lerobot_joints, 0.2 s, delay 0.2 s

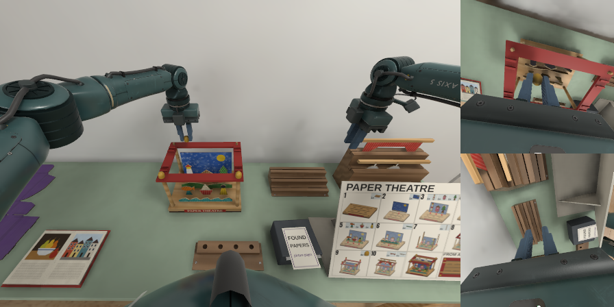R joints 108 49 -115 70 -75 84 -71, 549 -378 289, 0 0 -100, -100 1 0, 20. L joints 96 14 -107 46 105 -83 30, 625 158 253, 1 0 -100, 1 -100 0, 19. Torso joints 470. Base. Head 0 41. Camera 113 0 625, 75 0 -66, 0 -100 0
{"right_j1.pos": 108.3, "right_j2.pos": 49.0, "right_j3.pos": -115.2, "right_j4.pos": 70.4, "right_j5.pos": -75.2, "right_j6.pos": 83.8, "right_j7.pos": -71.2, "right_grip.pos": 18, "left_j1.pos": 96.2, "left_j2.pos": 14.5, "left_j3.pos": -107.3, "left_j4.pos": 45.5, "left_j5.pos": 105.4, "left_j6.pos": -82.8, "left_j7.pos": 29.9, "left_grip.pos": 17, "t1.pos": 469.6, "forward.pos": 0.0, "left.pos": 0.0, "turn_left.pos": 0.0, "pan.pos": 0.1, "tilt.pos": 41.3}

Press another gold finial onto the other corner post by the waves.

{"right_j1.pos": 108.2, "right_j2.pos": 48.9, "right_j3.pos": -115.2, "right_j4.pos": 70.2, "right_j5.pos": -75.1, "right_j6.pos": 83.7, "right_j7.pos": -71.5, "right_grip.pos": 18, "left_j1.pos": 96.1, "left_j2.pos": 14.2, "left_j3.pos": -107.3, "left_j4.pos": 45.2, "left_j5.pos": 105.4, "left_j6.pos": -82.9, "left_j7.pos": 29.8, "left_grip.pos": 0, "t1.pos": 469.6, "forward.pos": 2.9, "left.pos": -11.5, "turn_left.pos": 0.0, "pan.pos": 0.1, "tilt.pos": 41.3}
